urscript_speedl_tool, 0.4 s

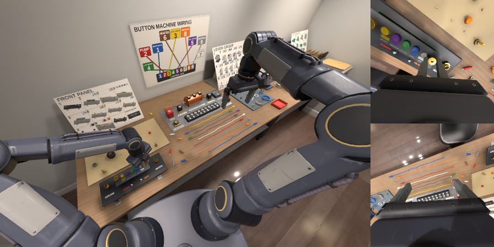R 222 349 423, 0 100 0, -95 0 -31, 110. L -211 622 270, 0 100 0, 48 0 88, 20. Base. Camera 704, 0 76 66, 100 0 0

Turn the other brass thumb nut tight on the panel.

speedl(in_tool([0.000, 0.000, 0.000, 0.00, 0.00, 0.00]), a=5) # right
rq_move(0) # right
speedl(in_tool([0.000, 0.000, 0.000, 0.00, 0.00, 2.04]), a=5) # left
rq_move(255) # left
set_base([0.000, 0.000, 0.000])
